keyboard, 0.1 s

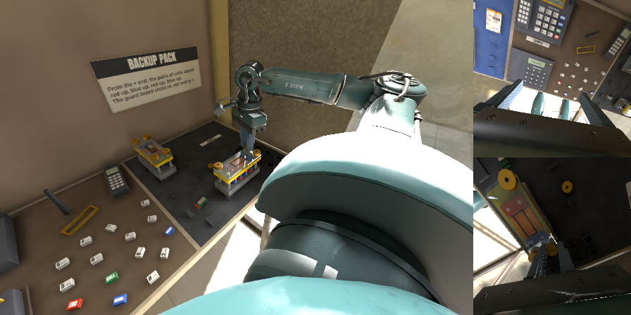R 33 338 476, 0 100 0, -51 0 86, 22. L -412 156 96, 0 100 0, 60 0 80, 110. Base. Head -53 39. Camera 439, 0 63 77, 100 0 0

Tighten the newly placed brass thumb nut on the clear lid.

R> s1 e10 z10
